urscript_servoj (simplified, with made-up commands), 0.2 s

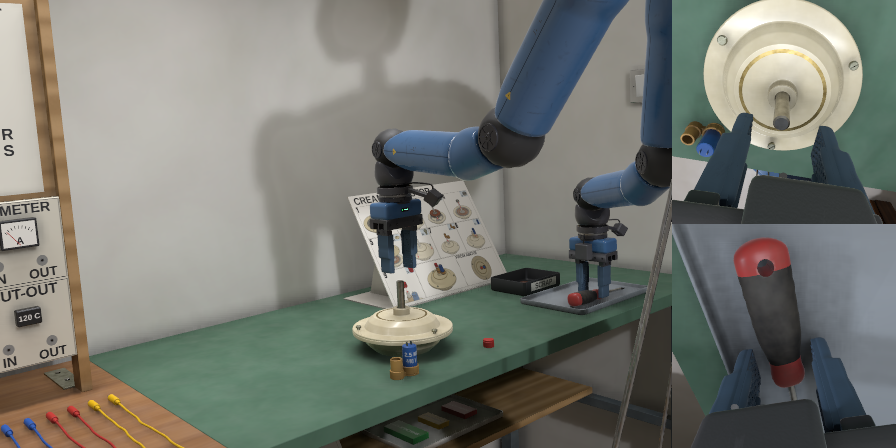R joints 53 1 80 0 -81 -122, 289 -494 28, 0 0 -100, 94 -35 0, 42. L joints -28 31 63 0 -93 9, 551 -39 167, 0 0 -100, -33 -95 0, 48. Torso joints 838. Base. Camera -80 1169 438, 53 -84 -14, -85 -53 -6
right: servoj([0.9249, 0.0130, 1.3939, -0.0017, -1.4101, -2.1364])
right: rq_move(142)
left: servoj([-0.4954, 0.5342, 1.0965, 0.0017, -1.6319, 0.1632])
left: rq_move(126)
set_torso([0.838])
set_base([0.000, 0.000, 0.0000])

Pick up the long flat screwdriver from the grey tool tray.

right: servoj([0.9264, 0.0207, 1.3552, -0.0011, -1.3758, -2.1382])
